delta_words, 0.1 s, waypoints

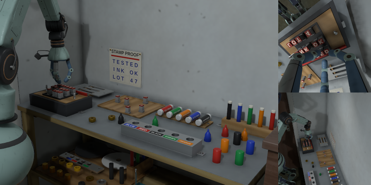R -349 409 1509, 4 100 -5, 12 4 99, 25, tips 0 -20 146, 18 10 146, -18 11 147. Base. Camera 517, 0 29 96, 100 -1 0

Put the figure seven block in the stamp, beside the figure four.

R right 51 near 24 ccw 6 tipleft 1 open 1t500500500i500500500m501499500 B500500500
